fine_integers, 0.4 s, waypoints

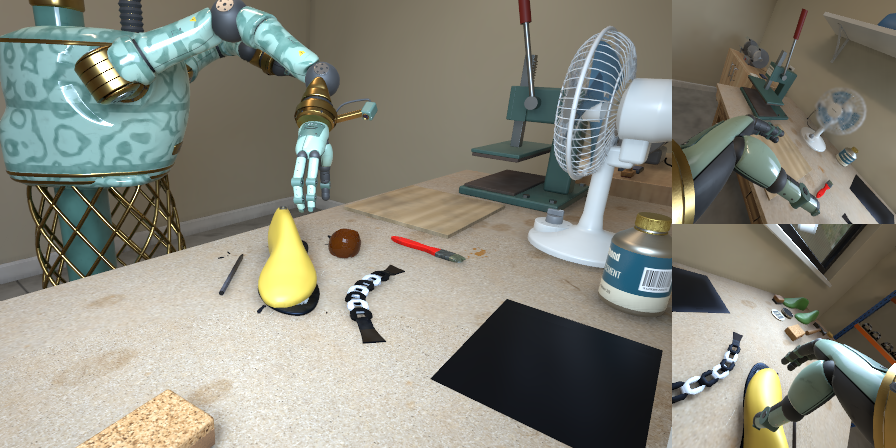R 432 -370 128, 9 -12 -99, -34 -94 8, 70, tips 12 -3 104, 18 80 106, 4 80 105. L 418 89 291, 37 -88 -29, -88 -43 19, 81, tips 13 10 103, 18 -89 104, 3 -89 105. Camera 418 -1004 307, 6 94 -32, 100 -5 4
43222,-36984,12822,29918,-5147,1592,7037,1220,-265,10422,1786,8020,10563,359,8044,10545,41785,8905,29067,18154,-9629,11709,8060,1268,1025,10334,1784,-8897,10429,343,-8945,10527

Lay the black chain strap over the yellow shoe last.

45202,-38664,11768,30615,1773,1176,7035,1237,-183,10426,1782,8040,10559,354,8065,10545,41793,8898,29068,18159,-9639,11716,8060,1267,1025,10334,1784,-8896,10429,343,-8945,10527
